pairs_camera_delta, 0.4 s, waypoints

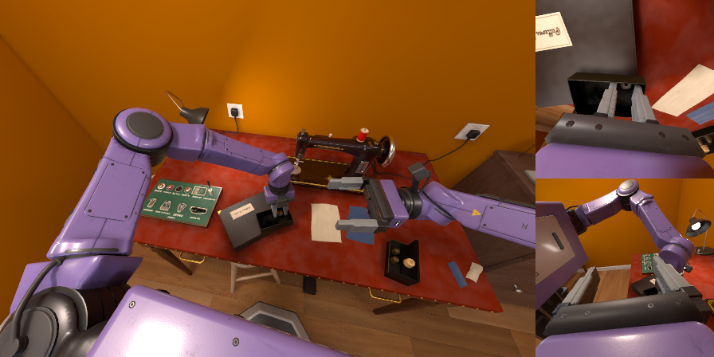R 155 54 423, -100 1 8, 4 -78 63, 94. L 45 120 705, 6 73 68, 98 -17 9, 28. Base. Camera 694, 0 -63 -78

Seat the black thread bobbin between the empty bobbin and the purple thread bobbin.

R: position x=+0 y=+0 z=+0 | L: position x=+1 y=+8 z=+8 rotation rx=+0.1 ry=+0.1 rz=+0.0 | base forward=+0 left=+0 turn_left=+0.0
